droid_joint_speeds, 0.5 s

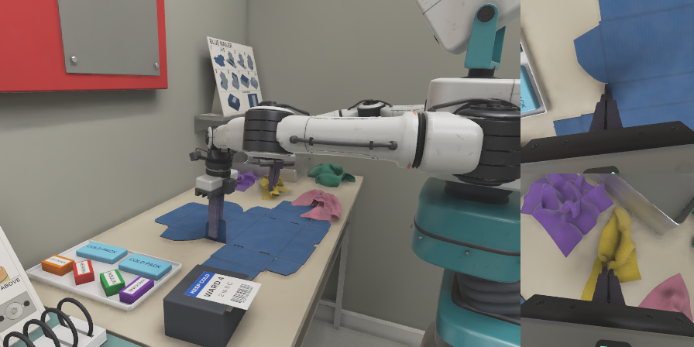R joints 86 23 -102 45 -104 70 -106, 688 -326 23, 26 -27 -93, -73 -68 0, 2. L joints 89 13 -103 53 -86 76 -135, 613 121 28, 7 1 -100, 8 -100 -1, 2. Torso joints 379. Base. Camera 74 784 429, 50 -83 -27, -85 -52 3

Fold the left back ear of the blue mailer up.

[-0.02, -0.02, 0.02, -0.18, 0.04, -0.03, -0.16, 0.80, 0.00, 0.00, 0.00, 0.00, 0.00, 0.00, 0.00, 1.00, 0.000, 0.000, 0.000, 0.000]
